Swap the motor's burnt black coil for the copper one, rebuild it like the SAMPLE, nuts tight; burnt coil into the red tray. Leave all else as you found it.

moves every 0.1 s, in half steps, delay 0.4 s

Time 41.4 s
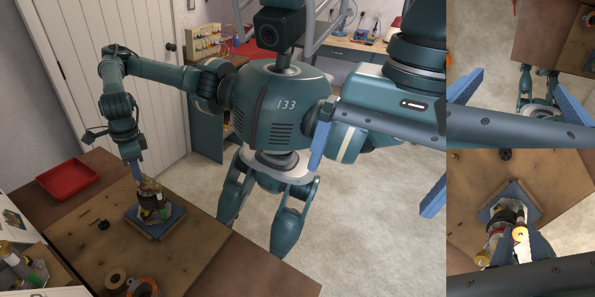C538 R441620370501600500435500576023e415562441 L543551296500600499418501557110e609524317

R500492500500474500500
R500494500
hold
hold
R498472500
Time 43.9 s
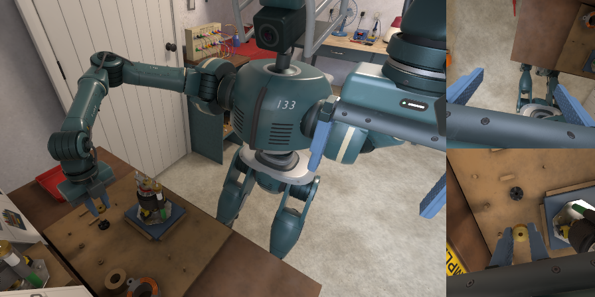C538 R421640347500600500558500581023e416563420 L543551296500600499418501557110e609524317

R500538500
R500516500
R500504500
hold
hold
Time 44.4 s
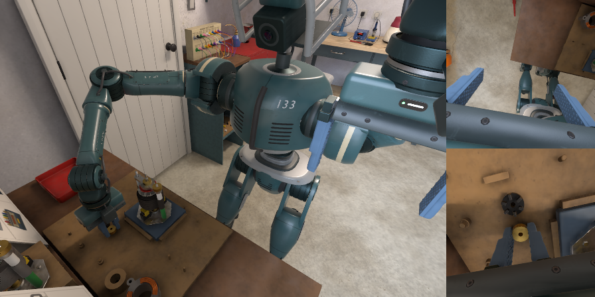C538 R421658347500600500558500581023e416571416 L543551296500600499418501557110e609524317

R500500500
hold
hold
hold
R500500500500500500515
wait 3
R500490500
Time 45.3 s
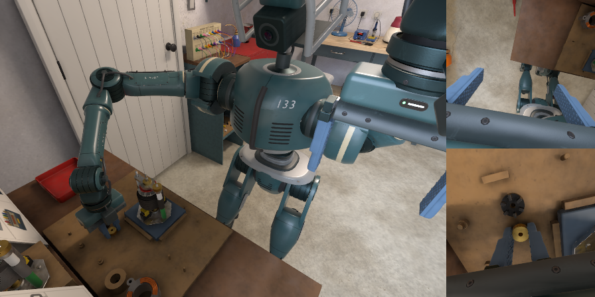C538 R421658347500600500558500581026e416571416 L543551296500600499418501557110e609524317

R500460500
R498428500
R500404500
R500396498502512498500
R500404498502538498500e507456511
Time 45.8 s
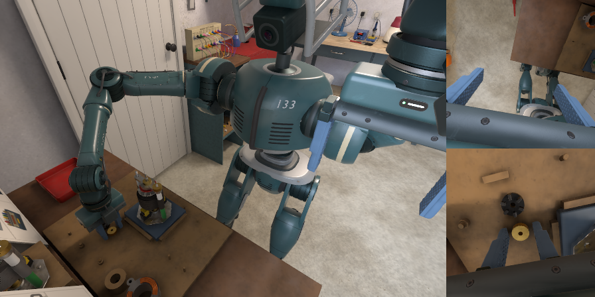C538 R421654347500600500558500581038e416570417 L543551296500600499418501557110e609524317

R500416500500566500500e507458509
R504428500500590500500e508464507
R508440503500604500500e510464505
R514450503502608500500
R522456504500608500500
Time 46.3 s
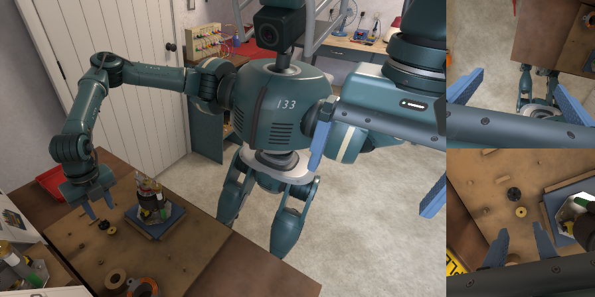C538 R421627347500600500583500556038e417559421 L543551296500600499418501557110e609524317

R529462508500608500500
R539468511500608500500e511468509
R551478512500610500500e513464507
R559486515500610500500e514468505
R563494517500608500500e514470503
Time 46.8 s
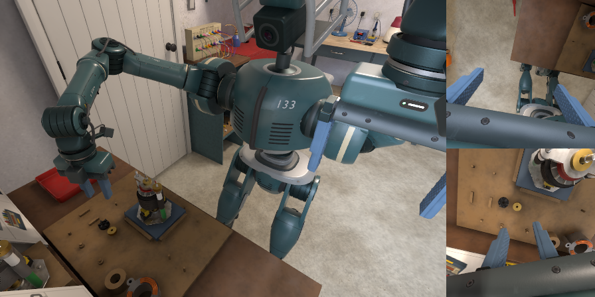C538 R426615348500600500595500470038e419551423 L543551296500600499418501557110e609524317

R565500517500608498500e514470501
R565500517500610498500e516468497
R563500517500610500500e520466496
R559502515500608500500e525464492
R555502514500600498500e525464492
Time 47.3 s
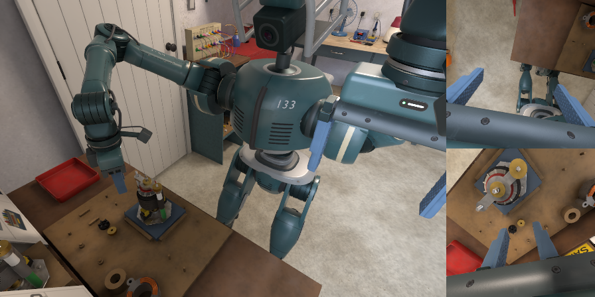C538 R443612353501600500515500401038e423542424 L543551296500600499418501557110e609524317

R545500511500582498500
R529500508500556498500
R514500503500528500500
R504500500
hold
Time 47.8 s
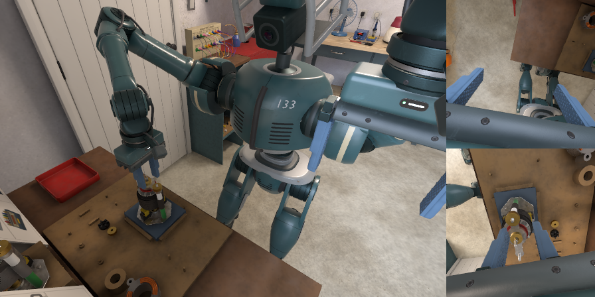C538 R456612357500600500438500422038e429533423 L543551296500600499418501557110e609524317

hold
R498520500500494498500
R498538500500490498500
R498542500500488500500
R498534500500490500500
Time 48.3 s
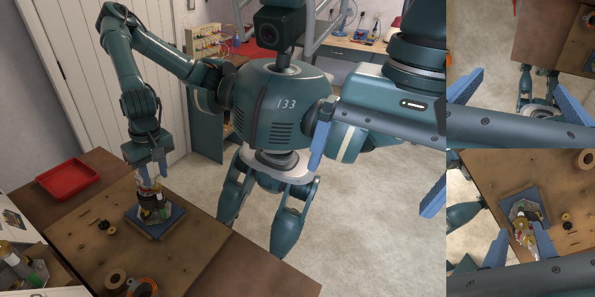C538 R458612357500600500429500430038e430531422 L543551296500600499418501557110e609524317

R500518500500494500500
hold
hold
R500500500500500500475
hold
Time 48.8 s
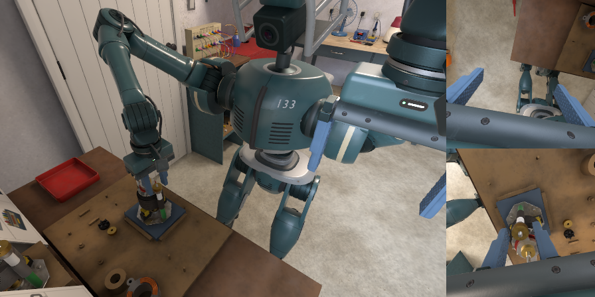C538 R458621357501600501435501424038e428535419 L543551296500600499418501557110e609524317

hold
hold
hold
hold
hold
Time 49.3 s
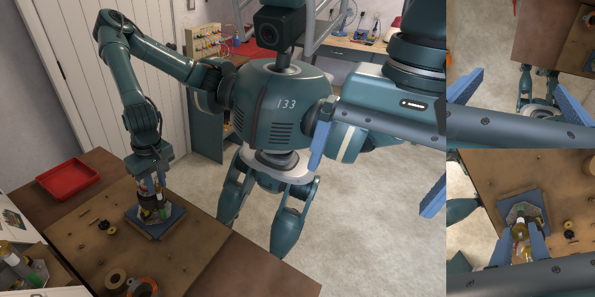C538 R458621357501600501435501424023e428535419 L543551296500600499418501557110e609524317

hold
R500500500500454500500
R500500500500408500500e480532504
R500500500500388500500e473544506
R498500500500388500500
R498500500498388500500
R498500500498388500500
R498500500500388500500
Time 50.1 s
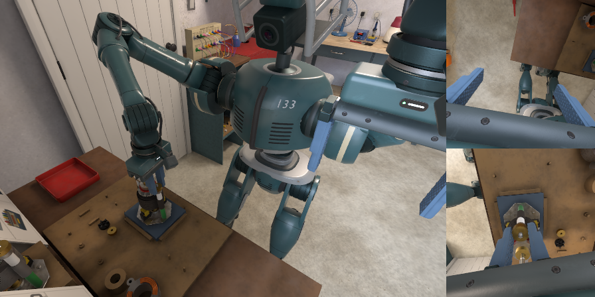C538 R458621357501600501484501401023e424541420 L543551296500600499418501557110e609524317

R498500500500388500500e492514501
R498500500498386500500
R498500500498386500500
R498500500498388500500e494514502
R498500500500388500500
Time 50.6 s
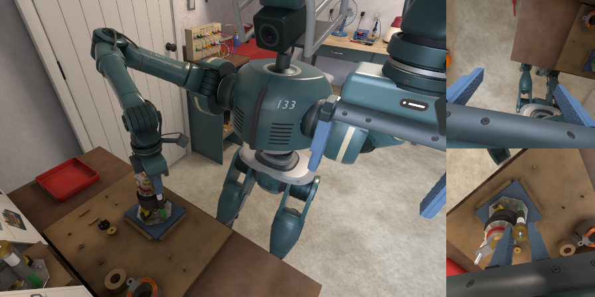C538 R458621357501600501577500436023e421547420 L543551296500600499418501557110e609524317

R498500500500388500500
R498500500498388500500
R498500500498388500500e496512504
R498500500500386500500
R498500500500386500500
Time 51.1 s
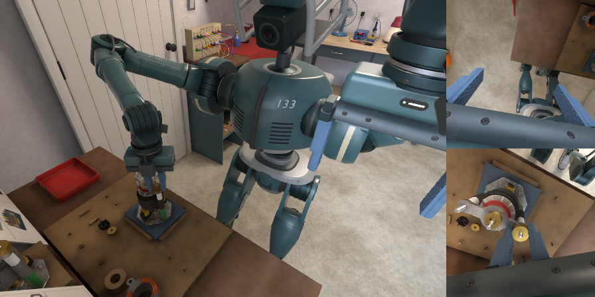C538 R458621357501600501597499525023e419552420 L543551296500600499418501557110e609524317

R498500500500388500500
R498500500500388502500e498506500
R496500500500388502500
R496500500500386500500
R496500500500386500500
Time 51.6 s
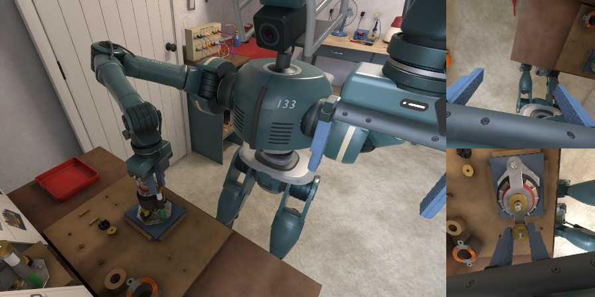C538 R458621357501600501526499597023e418556420 L543551296500600499418501557110e609524317

R496500500498388500500e498508502
R496500500498388500500
R498500500498388500500
R498500500498404500510
R498500500500482500509e500498502
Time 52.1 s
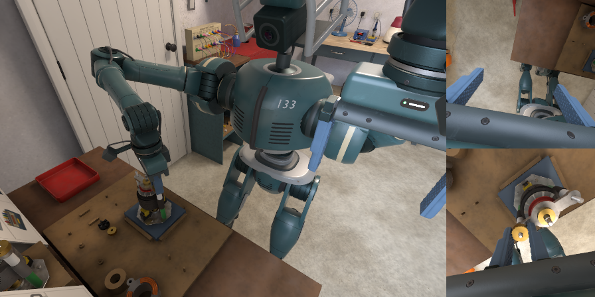C538 R458621357501600501429500571023e417559420 L543551296500600499418501557110e609524317

R498500500500568500500
R500500500500612500500
R502500500500620500500e502486504
R502500500500620500500
R500500500500620500500e504484502
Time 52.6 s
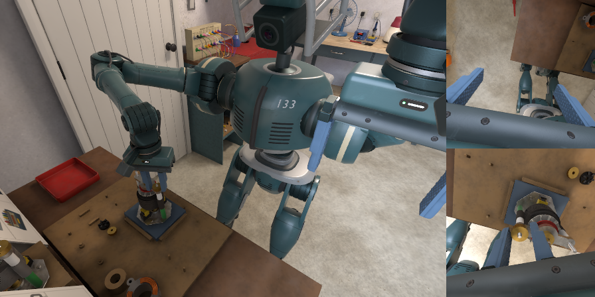C538 R457621357501600501402501521032e417560420 L543551296500600499418501557110e609524317

R500500500500620500500
R500498500500620500500
R500500500500620500500e504484502
R500500500500620500500
R500500500500620500500
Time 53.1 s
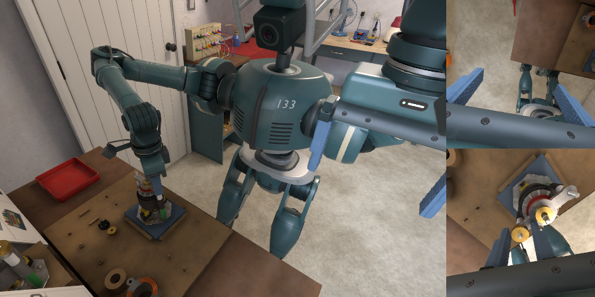C538 R458621357501600501476500597032e418556421 L543551296500600499418501557110e609524317

R500500500500620500500e506482500
R500500500500620500500
R502500500500620500500
R502500500500620500500e508482499
R500500500500620500500
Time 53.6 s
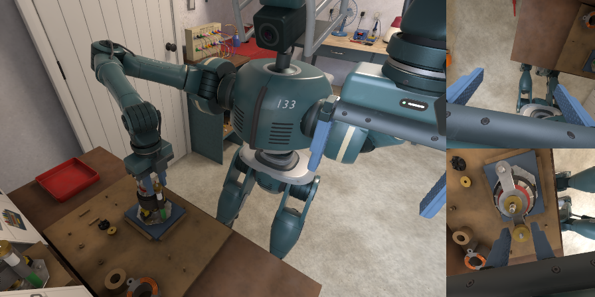C538 R458621357501600501577499564032e419552421 L543551296500600499418501557110e609524317

R500500500500620500500
R500500500500620500500e508478499
R500500500500620500500
R500498498500620500500
R500500500500620500500e512478499
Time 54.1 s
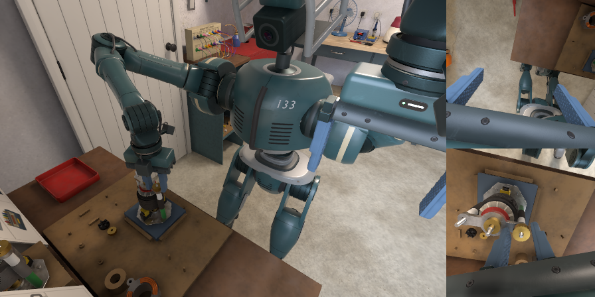C538 R458621357501600501591500459032e421548421 L543551296500600499418501557110e609524317

R500500500500620500500
R502500500500618500500
R502500500500612498481e514476497
R500500500500570498500
R500500500500526500500
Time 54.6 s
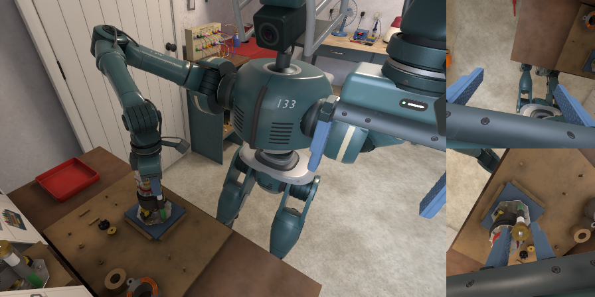C538 R458621357500600500492500400032e423542420 L543551296500600499418501557110e609524317

hold
hold
hold
R500500500500454500500
R498500500500408500500
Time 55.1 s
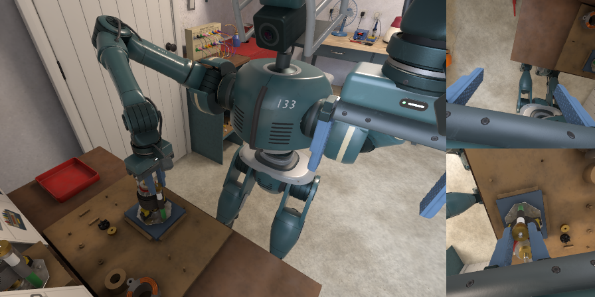C538 R458621357501600500442501418024e425539420 L543551296500600499418501557110e609524317

R498500500500390500500
R498500500500388500500
R498500500500388500500e492516501
R498500500500388500500
R498500500500388500500
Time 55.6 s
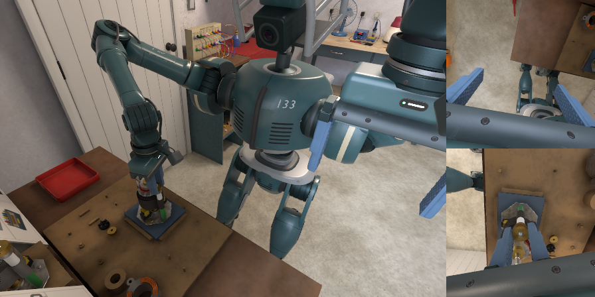C538 R458621357501600501492501400023e423543420 L543551296500600499418501557110e609524317

R498500500498388500500
R498500500498390500500e494514502
R498500500498390500500
R498500500498388500500
R498500500498388500500
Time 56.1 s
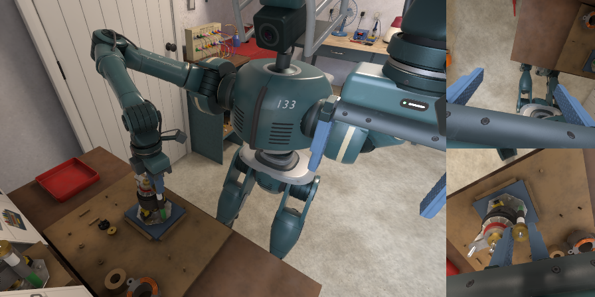C538 R458621357501600501582500443023e421548420 L543551296500600499418501557110e609524317

R498500500500388500500e496512500
R498500500500388500500
R498500500500388500500
R498500500500388500500e496512502
R498500500498388500500
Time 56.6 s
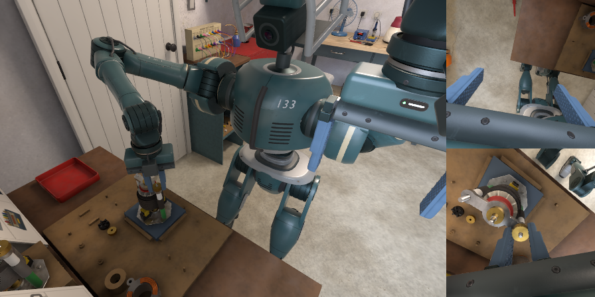C538 R458621357501600501591499542023e419552420 L543551296500600499418501557110e609524317

R498498500498390500500
R498500500500390500500e496510500
R498500500500388502500
R498500500500388500500
R498500500500388500500e498508500
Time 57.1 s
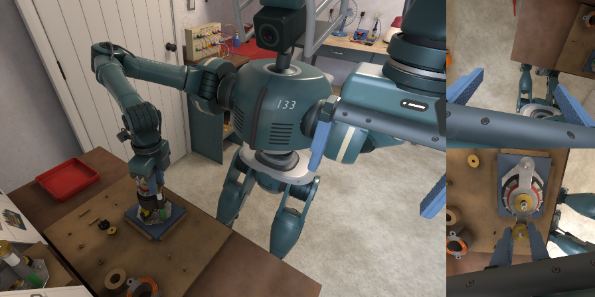C538 R458621357501600501500499600023e418556421 L543551296500600499418501557110e609524317

R498500500498388500500
R496500500498388500500
R496500500498388500500
R498500500498404500510e498508502
R498500500500484500509
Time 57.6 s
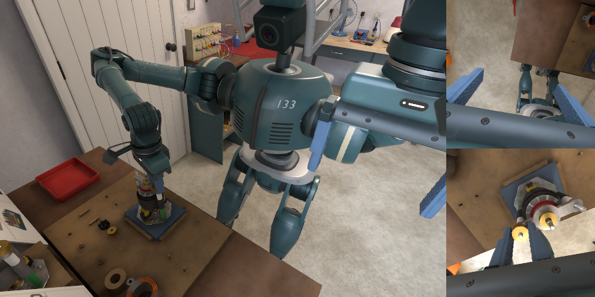C538 R458621357501600501414501550023e417559420 L543551296500600499418501557110e609524317

R500500500500570500500
R500498500500612500500e504486502
R500498500500620500500
R502500500500620500500
R500500500500620500500e504486500
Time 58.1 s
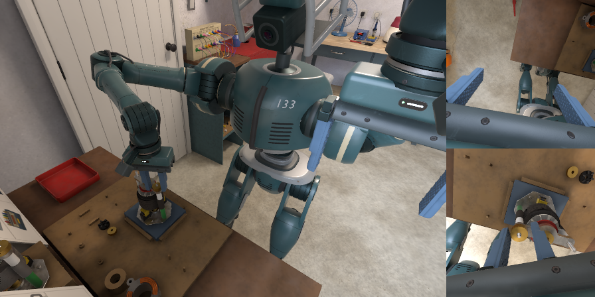C538 R458621357501600501404501528032e416560420 L543551296500600499418501557110e609524317

R500500500500620500500
R500500500500620500500
R500502500500620500500e504484500
R500500500500620500500
R502498500500620500500
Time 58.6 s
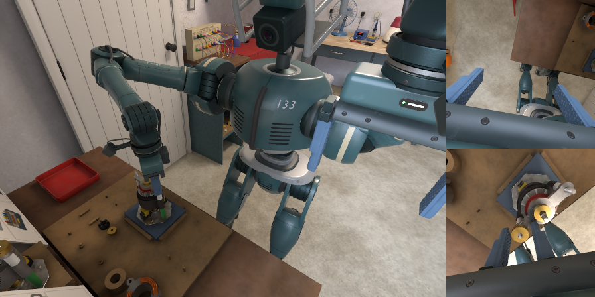C538 R458620357501600501493499600032e418557421 L543551296500600499418501557110e609524317

R500500500500620500500e506484500
R500500500500620500500
R500500500500620500500
R500500500500620500500e508480501
R500500500500620500500
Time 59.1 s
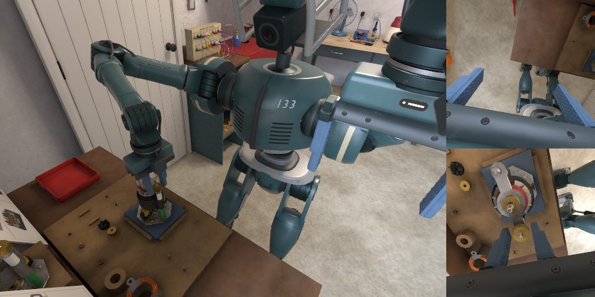C538 R458621357501600501581499559032e419553421 L543551296500600499418501557110e609524317

R500500500500620500500
R502500500500620500500e508480499
R500500500500620500500
R500500500500620500500
R500500500500620500500e512478497
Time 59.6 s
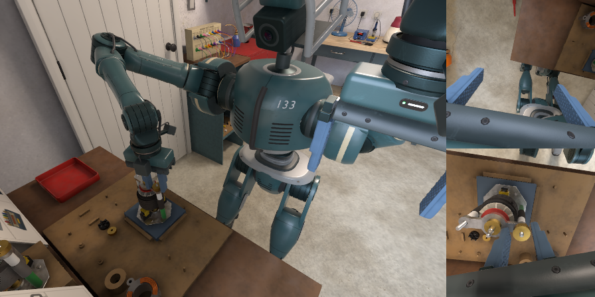C538 R458621357501600501588500453032e420548421 L543551296500600499418501557110e609524317

R500500500500620500500
R502500500500620500500
R502500500500612498481e514476495
R500500500500570500500
R500500500500526500500
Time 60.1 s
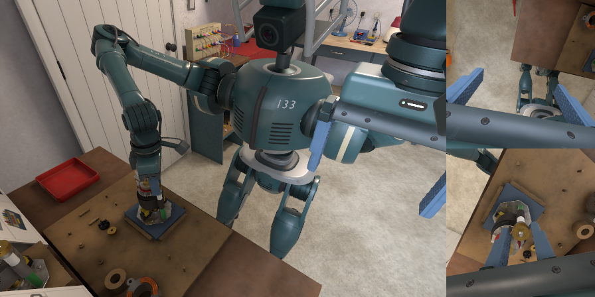C538 R458621357500600500485500401032e423542421 L543551296500600499418501557110e609524317

R500500500
hold
hold
R500500500500454500500
R500500500500408500500
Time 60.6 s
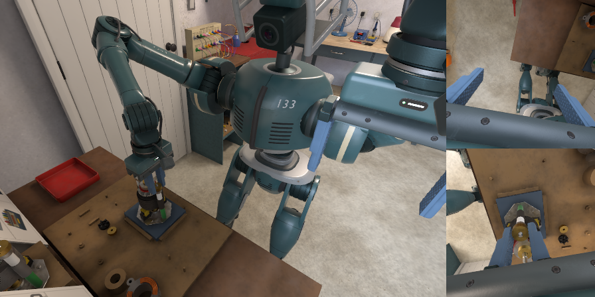C538 R458621357501600500445501416024e425539420 L543551296500600499418501557110e609524317

R500500500500390500500
R500500500500388500500
R500500500500388500500e492516501
R500500500500390500500
R500500500500390502500
R498500500500390502500
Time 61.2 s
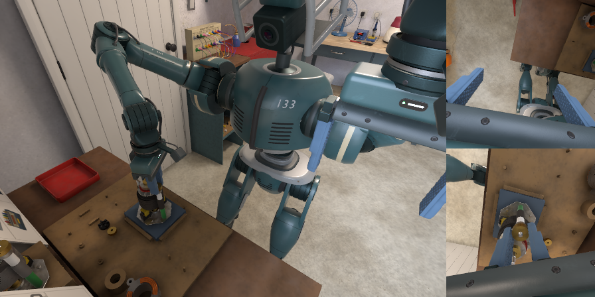C538 R458621357501600500506500400024e422544421 L543551296500600499418501557110e609524317

R498500500500388500500e494514502
R498500500500388500500
R498500502500390500500
R498500502500390500500
R498500502498390500500e496512502
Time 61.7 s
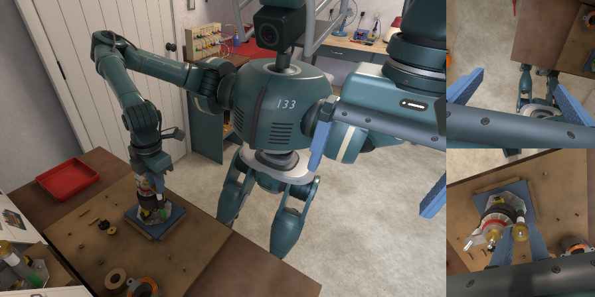C538 R458620357501600501593500464024e420549420 L543551296500600499418501557110e609524317

R498500500498390500500
R498500500500388502500
R496500500500388502500
R496500500500390502500e496510502
R496500500498390502500
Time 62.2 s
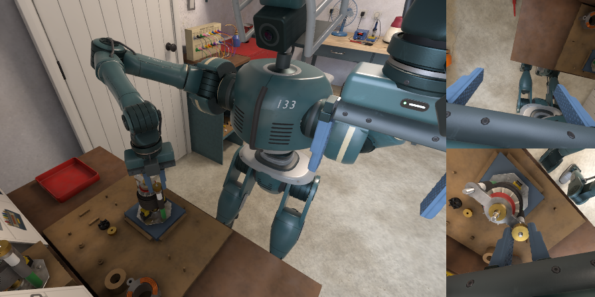C538 R458620357501600500579499561024e419553421 L543551296500600499418501557110e609524317

R496500500498390500500
R496500500498388500500e498510502
R496500500498388502500
R496500500498390502500
R496500500498390500500
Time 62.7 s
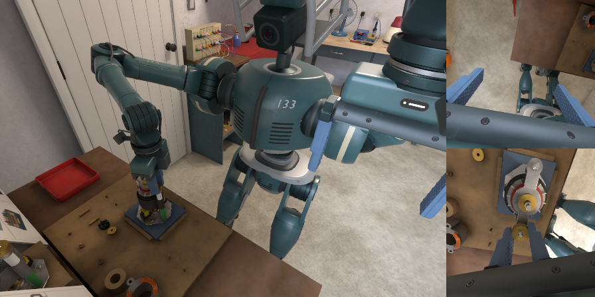C538 R458620357501600501488499599024e417557421 L543551296500600499418501557110e609524317

R496500500498390500500e498508502
R496500500498390500500
R496500498498404500510
R496500498498484500509
R500500500500570500500e502488502
